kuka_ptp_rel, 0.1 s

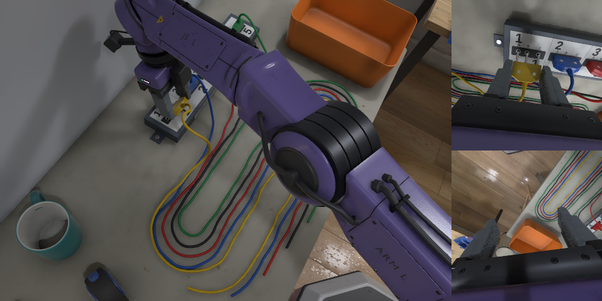R joints 144 4 65 81 114 104 -150, 421 50 359, 0 0 -100, 0 100 0, 94. L joints 98 22 -12 25 45 -101 -132, 603 472 71, -14 -15 -98, 70 -72 1, 45. Torso joints 741. Camera 203 542 701, 40 -20 -89, -25 -96 10

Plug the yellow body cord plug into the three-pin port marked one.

L: PTP_REL {A1 -0.29, A2 -0.01, A3 0.05, A4 -0.28, A5 0.01, A6 -0.05, A7 0.15}
L: GRIP(43.2)
